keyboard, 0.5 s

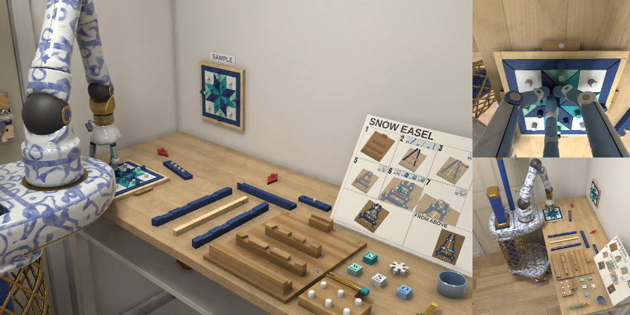R -398 657 1541, 0 100 0, 96 0 28, 8, tips 0 -12 146, 11 6 146, -10 6 146. Base. Camera 696, 0 37 93, 100 0 0

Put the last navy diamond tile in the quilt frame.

> f7 x8
